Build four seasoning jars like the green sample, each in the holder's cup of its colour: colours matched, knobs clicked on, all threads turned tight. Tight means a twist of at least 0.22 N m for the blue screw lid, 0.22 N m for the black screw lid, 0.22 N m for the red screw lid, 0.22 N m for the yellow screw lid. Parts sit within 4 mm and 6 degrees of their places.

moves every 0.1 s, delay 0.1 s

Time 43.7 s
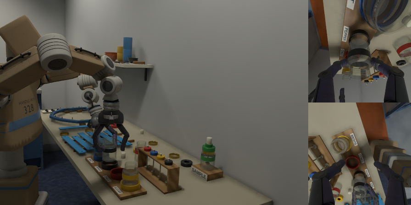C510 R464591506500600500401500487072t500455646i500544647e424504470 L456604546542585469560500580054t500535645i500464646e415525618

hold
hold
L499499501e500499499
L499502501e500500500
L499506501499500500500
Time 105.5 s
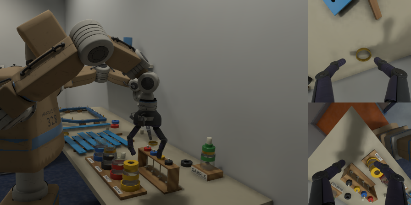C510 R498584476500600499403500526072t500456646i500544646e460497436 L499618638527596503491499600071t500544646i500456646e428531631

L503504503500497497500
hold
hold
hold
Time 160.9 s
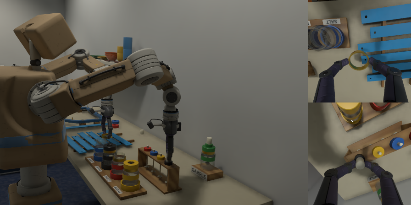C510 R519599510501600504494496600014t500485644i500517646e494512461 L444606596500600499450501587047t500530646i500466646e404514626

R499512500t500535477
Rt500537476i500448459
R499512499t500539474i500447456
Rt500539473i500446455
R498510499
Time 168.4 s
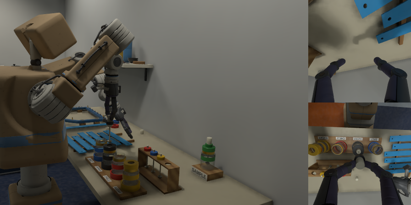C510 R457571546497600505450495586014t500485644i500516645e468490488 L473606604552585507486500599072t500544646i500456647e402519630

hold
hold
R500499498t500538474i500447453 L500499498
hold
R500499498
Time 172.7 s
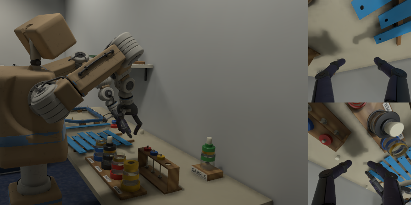C510 R476591563508595529403500525038t500472646i500527646e476500492 L472606607552585508486500599072t500544646i500456647e401519633

B504537500
B504544500
B504550500
B505556500
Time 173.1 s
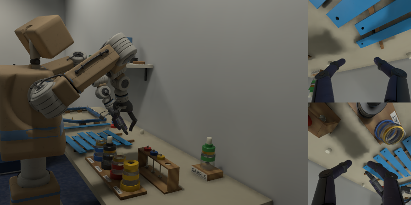C510 R468591578508596529403500525038t500472646i500527646e470500506 L465606623552585507486500599072t500544646i500456647e394519647

B505560501
B506565501
B506567500
B507571500
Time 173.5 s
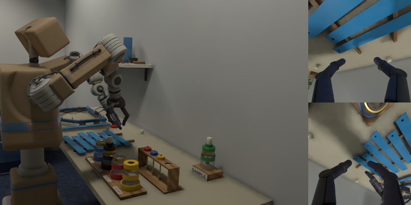C510 R457591602508596529403501525038t500472646i500527646e459500529 L454606647552585507486500599072t500544646i500456647e383519670

B506573500
B506573500
B507573500
B507572501
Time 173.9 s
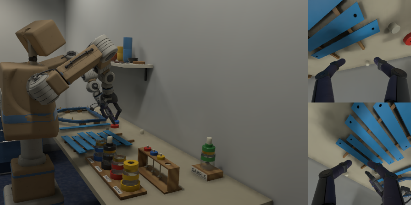C510 R444591630508596528403501525038t500472646i500527646e446500557 L440606675552585507486500599072t500544646i500456647e370519697

B506570501
B506568500
B506562500
B505560500
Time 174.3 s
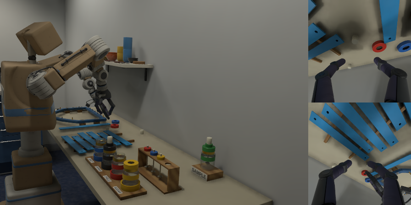C510 R431591657508596528403501525038t500472646i500527646e433500584 L428606702552585507486500599072t500544646i500456647e358519725

B504553500
B504548500
B504542501
B503534501
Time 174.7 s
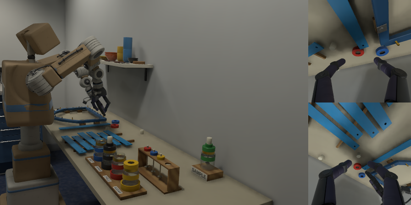C510 R422591678508596528403501525038t500472646i500527646e423500605 L418606722552585507486500599072t500544646i500456647e348519746

B503528500
B502520500
B501513500
hold
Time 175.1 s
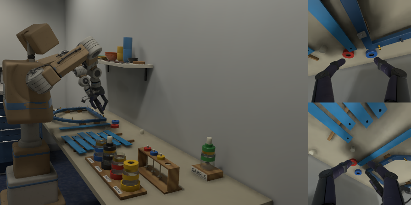C510 R417591688508596528403501525038t500472646i500527646e418500616 L414606732552585507486500599072t500544646i500456647e343519757

hold
hold
hold
hold
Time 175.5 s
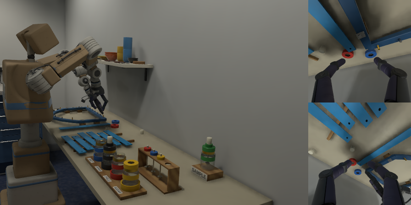C510 R417591688508596529403501525038t500472646i500527646e418500617 L413606732552585508486500599072t500544646i500456647e342519758

hold
hold
hold
R508515500
R518532502
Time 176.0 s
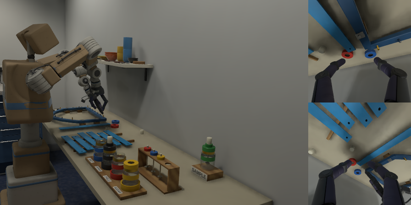C510 R417591688508596528403501525038t500472646i500527646e417500618 L413606732552585507486500599072t500544646i500456647e342519758

R522542504
R521543505
R516542506501500500500
R510534506e504527513
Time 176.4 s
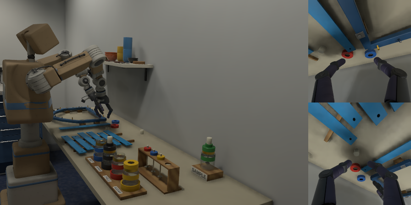C510 R425608690508596528403500525038t500472646i500527646e422512622 L413606732552585507486500599072t500544646i500456647e342519758

R505520503
R501505500
hold
hold
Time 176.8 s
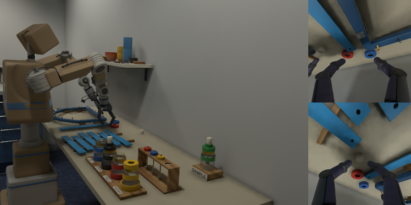C510 R428617692507596529403500525038t500472646i500527646e423519625 L413606732552585507486500599072t500544646i500456647e342519758

hold
hold
R499498499
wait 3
R500507502
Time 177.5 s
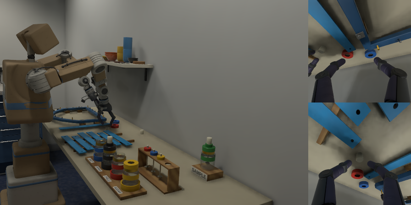C510 R428617692508595529403500525038t500472646i500527646e423519625 L413606732552585507486500599072t500544646i500456647e342519758

R501516505
R501520506e503526508
R500517505
R500509501
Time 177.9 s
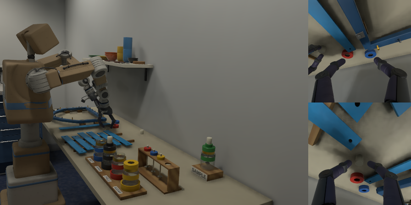C510 R429624695507596529403500525038t500472646i500527646e424525628 L413606732552585507486500599072t500544646i500456647e342519758

hold
hold
hold
Rt500505500i500495500
Rt500511500i500489500
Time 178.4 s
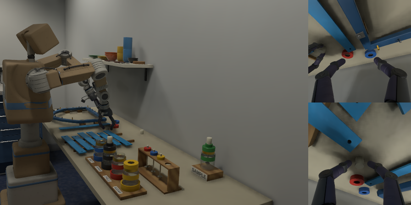C510 R429625695508595529403500525038t500472646i500527646e424527628 L413606732552585507486500599072t500544646i500456647e342519758

Rt500511500i500489500
Rt500504499i500494499
Rt500517493i500474489
Rt500532481i500455470
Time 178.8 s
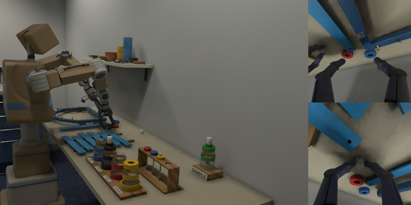C510 R429625695508595529403500525020t500482646i500519647e424527628 L413606732552585507486500599072t500544646i500456647e342519758

R499496499500501500500t500541471i500447454 L502499501
R500483498500504500500t500540472i500448455 L513499512
R501468497499509501500i500447454 L526500524
R506459490498516501500 L532508529
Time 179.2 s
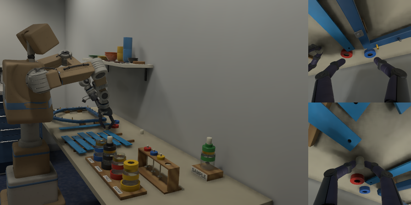C510 R429623695508595529404500527014t500485644i500516645e424526628 L416607735552585507486500599072t500544646i500456647e342520759

R510456483498521501500t500538474 L532518530
R515460476499522500500 L522527520
R519463470499520500500e502476479 L512531510e510523494
R522467466500518500500e503478475 L504521503
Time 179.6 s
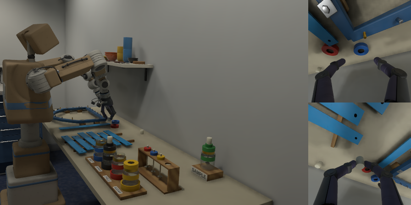C510 R432608691513596525413500549014t500485644i500516645e424515622 L427612746551586507486500599072t500544646i500456647e346528758

R524470463500517500500 L500507500
R524474462500515500500
R525475462499514500500
R526477462499514499500
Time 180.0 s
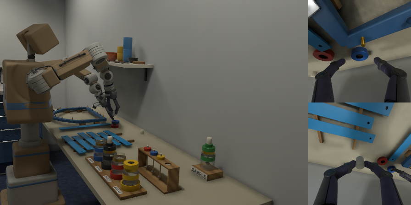C510 R444593675520596520430499572014t500485644i500516645e426506609 L429620748552585507486500599072t500544646i500456647e347531757

R524480464500515499500
R520483470501513499500
R514488478500509499500
R507493488500505499500
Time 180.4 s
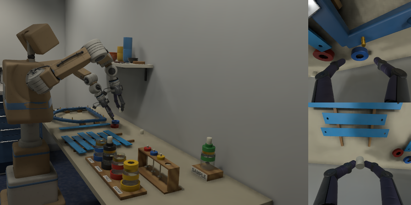C510 R455585660524596516446499584014t500485644i500516645e428503597 L429620747552585507486500599072t500544646i500456647e347531757

hold
hold
R499498500499500500500
Re498498504
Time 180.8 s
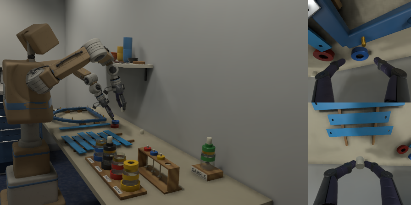C510 R457584657526595515450500587014t500485644i500516645e428502595 L429620747552585507486500599072t500544646i500456647e347531757

R498499499
R498499499
hold
hold
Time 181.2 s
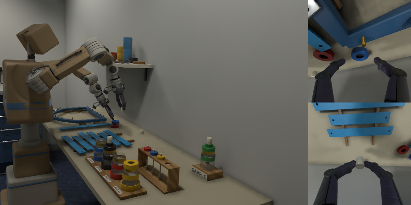C510 R457584657526596514450500587014t500485644i500516645e427502596 L429620747552585507486500599072t500544646i500456647e347531757

L499498500
L499498501
hold
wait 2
L503507500
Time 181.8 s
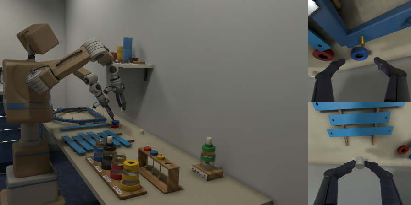C510 R457584657526596514450500587014t500485644i500516645e427502596 L429620748552585507486500599072t500544646i500456647e347531757

L508515500
L509518500e508523495
L508514500e506522495
L504508500e504513496
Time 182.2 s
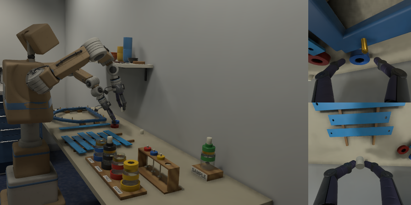C510 R457584657526596515450500587014t500485644i500516645e427502596 L432625748552585507486500599072t500544646i500456647e349537756

Le502504497
hold
hold
Lt500494500i500506500
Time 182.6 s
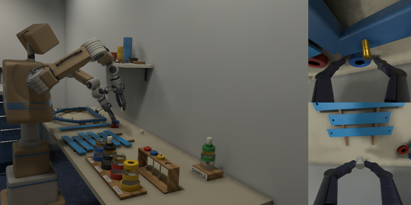C510 R457584657526596515450500587014t500485644i500516645e427501596 L434627748552585507486500599072t500544646i500456647e350539755

Lt500488500i500512500
Lt500488500i500512500
Ri500447453 Lt500493500
Lt500487497i500520496
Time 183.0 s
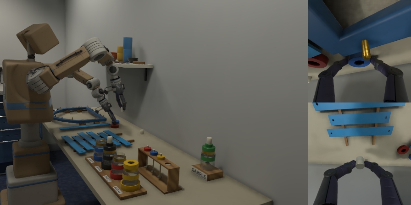C510 R457584657526596515450500587014t500485644i500516645e428501596 L434627748552585507486500599053t500534646i500465647e350539755

Lt500470489i500544482
Lt500455477i500560462
Lt500455477i500561460
L499495500500501500500t500455477i500562459
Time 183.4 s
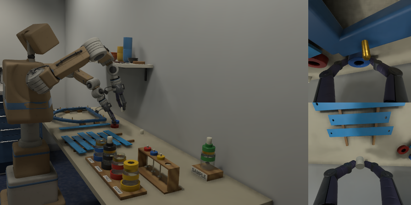C510 R457584657526596515450500587014t500485644i500516645e428501596 L434627748552585507486500599048t500531645i500466646e350539755

L499482500500502500500
L499467498500504500500
L500459490500511501500t500456478
L498461483500517501500
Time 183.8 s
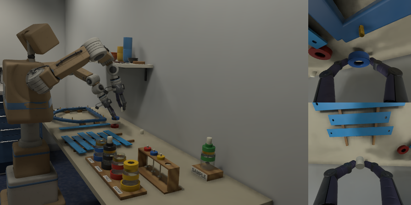C510 R457584657526596514450500587014t500485644i500516645e427501596 L434618748552585505491500600048t500531645i500466646e349535756

L484472475500518501500
L469484469500515500500e484484511
L460490467499512500500e481486513
L458493468499510500500
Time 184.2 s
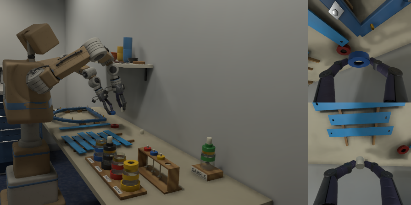C510 R457584657525596515450500587014t500485644i500516645e427502596 L426608736551585493515499599048t500531645i500466646e344526759

L461494471500508500500
L468495476500506500500
L480497485
L493498494499502500500
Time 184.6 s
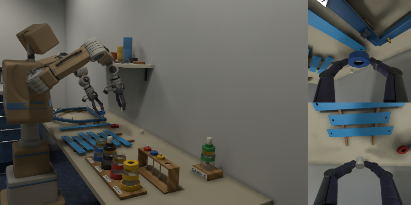C510 R457584657526596514450500587014t500485644i500516645e427502596 L412606725551585487525499597048t500531645i500466646e337522763

hold
hold
hold
B499496500
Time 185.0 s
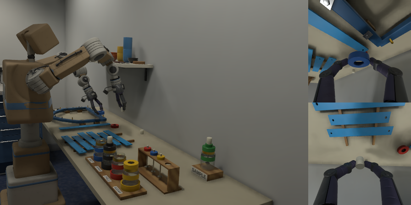C510 R457584657526596514450500587014t500485644i500516645e427502596 L411606724551585486526500596048t500531645i500466646e336522764

B498489500
B497481500
B495474500
B493466500
